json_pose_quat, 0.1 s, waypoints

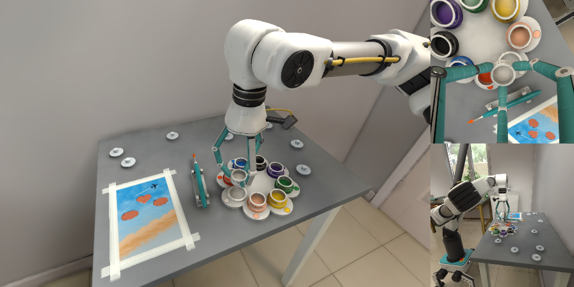R 544 -21 65, 1 -1 -100, -35 94 -1, 34, tips 0 -22 199, 21 12 199, -20 12 199. Base. Camera 244 174 441, 72 -31 -62, -39 -92 1
{"arm": {"position": [0.544, -0.021, 0.065], "rotation": [0.004, -0.179, 0.984, -0.004], "gripper": 0.034, "thumb": [0.000, -0.022, 0.199], "index": [0.021, 0.012, 0.199], "middle": [-0.020, 0.012, 0.199]}, "base": [0.000, 0.000, 0.000]}

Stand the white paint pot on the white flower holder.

{"arm": {"position": [0.532, -0.013, 0.043], "rotation": [0.001, -0.184, 0.983, 0.000], "gripper": 0.020, "thumb": [0.000, -0.009, 0.195], "index": [0.004, 0.003, 0.193], "middle": [-0.004, 0.002, 0.193]}}
